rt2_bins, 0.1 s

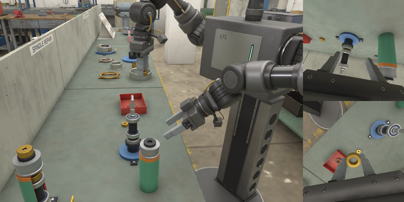R 479 -136 1072, 0 0 -100, 81 58 0, 36. L 516 89 953, 57 -49 -66, 66 75 0, 70. Base. Camera 908 569 1353, -50 -75 -44, -84 55 2

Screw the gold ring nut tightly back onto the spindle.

0 136 137 128 128 128 142 252 134 142 122 126 125 126 59 128 128 128
